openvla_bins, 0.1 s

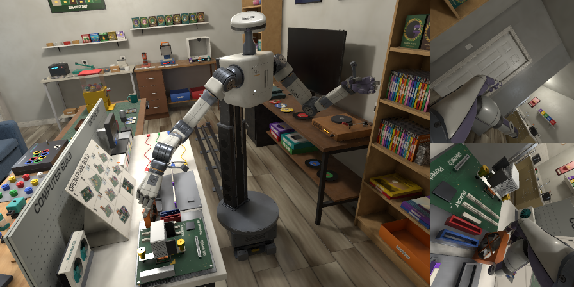R -261 250 1065, -29 84 46, -13 45 -89, 56, tips 15 -2 124, 15 94 126, 6 44 74, -10 40 66, -21 39 59. L 607 -261 1145, -74 18 -64, -66 -9 74, 96, tips 15 12 123, 21 -106 124, 4 -106 125, -13 -107 122, -28 -104 102. Base. Camera 740, -8 -90 -43

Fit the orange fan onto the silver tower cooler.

128 128 128 128 128 128 133 128 128 128 128 128 128 128 128 128 128 128 128 128 128 128 128 128 128 128 128 128 255 128 128 128 128 128 128 128 128 128 128 128 128 128 128 128 128 128 128
